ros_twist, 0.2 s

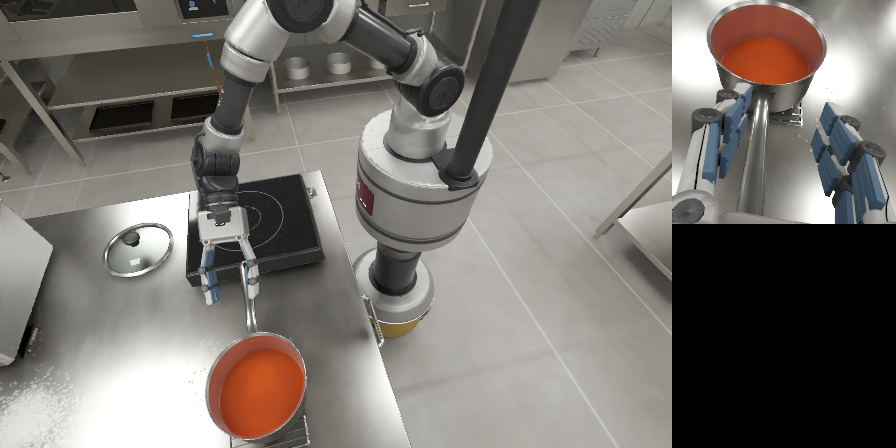R 517 284 1012, 6 79 -61, 99 -10 -4, 65. Camera 397 643 1604, -15 -62 -77, -97 24 0

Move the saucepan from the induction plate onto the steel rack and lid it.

twist: {linear: {x: 0.126, y: -0.189, z: 0.029}, angular: {x: -0.23, y: 0.18, z: -0.54}}
gripper: {position: 0.065}
